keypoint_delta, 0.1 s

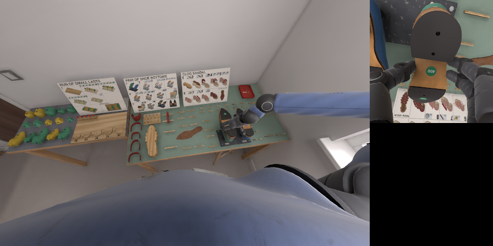R 312 791 416, -9 95 29, -97 -1 -26, 55, tips 0 -39 177, 15 37 178, -15 40 178. Base. Camera 943, 0 87 49, 100 1 0

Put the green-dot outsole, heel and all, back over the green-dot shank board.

R500507500486499496514499504t500516496i500488498m500485498 B500500500
